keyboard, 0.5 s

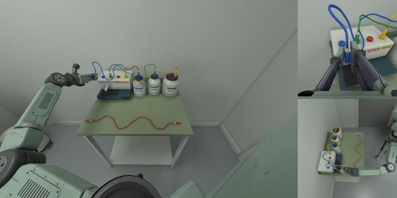R -393 347 646, 26 36 90, 96 -1 -28, 12. Base. Head -30 41. Camera 557, 0 66 75, 100 0 0

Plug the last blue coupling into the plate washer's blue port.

> d1 r8 w82 i17 l5 x12
